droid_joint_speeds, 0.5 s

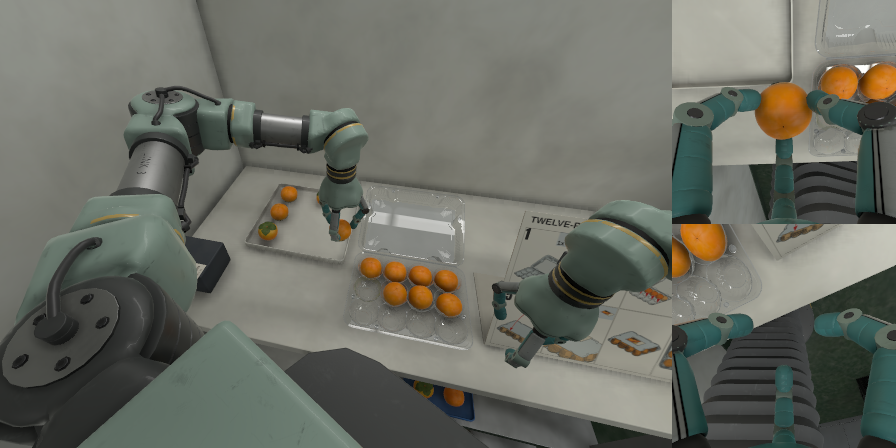R joints 112 19 -121 114 -99 71 7, 426 -65 160, 0 0 -100, -50 -87 0, 59, tips 0 -38 139, 33 19 139, -32 19 139. L joints 92 60 -100 108 -122 98 -19, 458 335 136, 0 0 -100, 80 -60 0, 47, tips 0 31 146, 27 -15 146, -27 -16 146. Torso joints 438. Base. Head 39 46. Camera 89 53 624, 54 43 -72, 62 -78 0

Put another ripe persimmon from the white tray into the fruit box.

[0.00, 0.00, 0.00, 0.00, 0.00, 0.00, 0.00, 0.58, 0.000, 0.000, 0.000, 0.000, 0.000, 0.000, 0.000, 0.000, 0.000, -0.20, -0.31, 0.11, 0.31, -0.20, 0.04, 0.94, 0.78, 0.000, 0.000, 0.000, 0.000, 0.000, 0.000, 0.000, 0.000, 0.000, 0.000, 0.000, 0.000, 0.000, 0.00, 0.00]
